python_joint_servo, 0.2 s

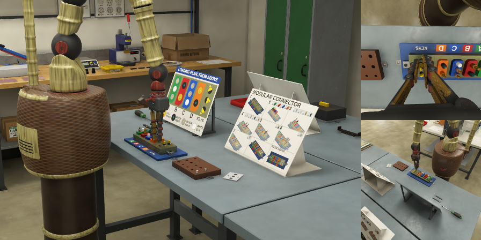R joints 54 11 50 105 0 13 -42, 265 -319 88, -1 1 -100, 21 98 1, 11. Torso joints 410. Base. Camera -1179 -1857 725, 69 67 -26, 70 -72 0
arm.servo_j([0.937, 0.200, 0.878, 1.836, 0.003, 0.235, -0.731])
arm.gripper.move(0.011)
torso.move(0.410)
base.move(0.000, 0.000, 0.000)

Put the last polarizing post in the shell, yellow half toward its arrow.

arm.servo_j([0.937, 0.218, 0.889, 1.825, -0.005, 0.211, -0.716])
arm.gripper.move(0.000)
